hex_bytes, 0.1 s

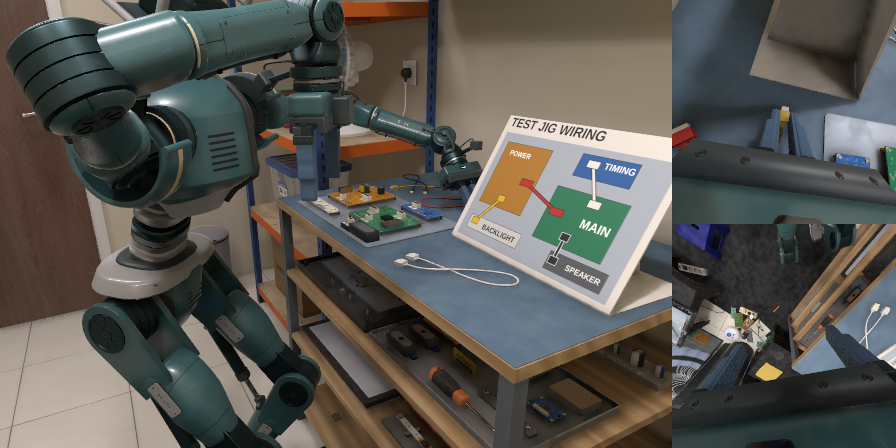R -26 172 674, 0 100 0, 25 0 97, 110. L 341 395 1201, 30 72 -62, -91 2 -42, 13. Base. Camera 424, -1 33 94, 100 4 0

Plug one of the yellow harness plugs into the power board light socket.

80080080080080080000088B85775B7E87B9926FFF800800800
